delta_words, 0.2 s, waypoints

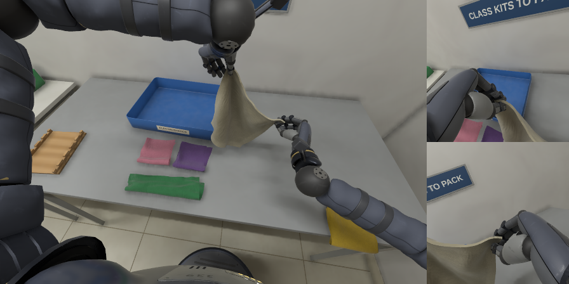R 216 411 398, -46 39 80, 74 -32 58, 0, tips 16 43 122, 21 57 125, 5 53 124, -12 51 122, -27 54 109. L 42 254 455, 27 92 28, 46 13 -88, 0, tips 16 -40 125, 22 -53 126, 4 -51 125, -13 -46 121, -28 -49 109. Base. Head 10 52. Camera 645, 0 79 61, 100 0 0

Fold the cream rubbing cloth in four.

R right 15 up 15 away 2 tipnear 2 ccw 4 tipright 5t501510496i499491497m500499499r500500500l500500500 L left 1 down 5 tipaway 3 cw 6 tipright 1 open 1t501479491i498513495m500505497l500499500 B500500500 E500500
